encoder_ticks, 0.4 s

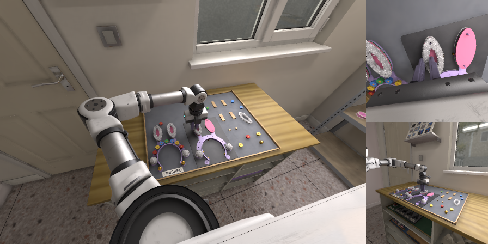R joints -30 95 98 110 88 81 100, 663 -199 36, 0 0 -100, -1 -100 0, 12. Torso joints 610. Base. Camera 245 -21 598, 63 -17 -75, -26 -96 0
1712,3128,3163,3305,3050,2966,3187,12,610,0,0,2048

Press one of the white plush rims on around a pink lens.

1712,3128,3163,3305,3050,2966,3187,27,610,0,0,2048
